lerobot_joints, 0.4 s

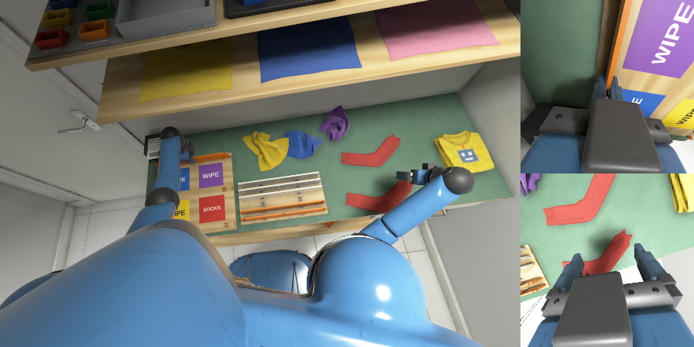R joints 62 18 102 20 -103 -44, 384 -621 184, 42 -7 -91, -17 -98 0, 94. L joints 5 43 38 0 -80 -95, 660 269 38, 0 -1 -100, -100 -1 0, 10. Torso joints 706. Base. Camera 111 -122 1044, 39 6 -92, -10 -99 -11
{"right_j1.pos": 61.6, "right_j2.pos": 18.3, "right_j3.pos": 102.0, "right_j4.pos": 20.0, "right_j5.pos": -103.2, "right_j6.pos": -44.0, "right_grip.pos": 100, "left_j1.pos": 5.4, "left_j2.pos": 43.0, "left_j3.pos": 37.5, "left_j4.pos": 0.4, "left_j5.pos": -80.4, "left_j6.pos": -95.0, "left_grip.pos": 10, "t1.pos": 706.2, "forward.pos": 0.0, "left.pos": 0.0, "turn_left.pos": 0.0}

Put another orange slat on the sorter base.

{"right_j1.pos": 61.6, "right_j2.pos": 18.3, "right_j3.pos": 102.0, "right_j4.pos": 20.0, "right_j5.pos": -103.2, "right_j6.pos": -44.0, "right_grip.pos": 100, "left_j1.pos": 5.3, "left_j2.pos": 43.0, "left_j3.pos": 37.4, "left_j4.pos": 0.2, "left_j5.pos": -80.4, "left_j6.pos": -95.0, "left_grip.pos": 26, "t1.pos": 706.3, "forward.pos": 0.0, "left.pos": 0.0, "turn_left.pos": 0.0}
